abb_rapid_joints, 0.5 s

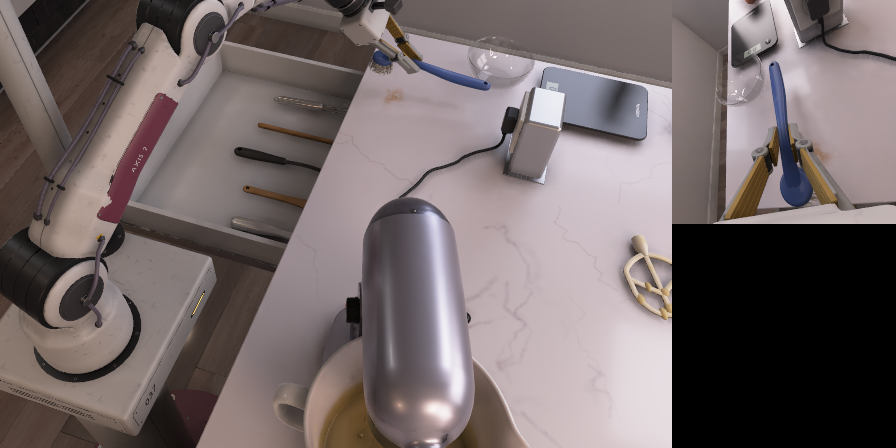R joints -74 50 60 -42 51 -78, 375 695 997, 61 24 -75, 0 -95 -31, 16. Camera 525 -329 1809, -17 58 -80, 95 31 2
MoveAbsJ [-73.6,49.6,60.1,-42.3,50.6,-78.4], vmax, fine, tool0;
g_MoveTo 15.8;

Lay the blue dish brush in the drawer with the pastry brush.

MoveAbsJ [-75.5,43.1,72.4,-45.3,44.2,-76.0], vmax, fine, tool0;
g_MoveTo 0.1;
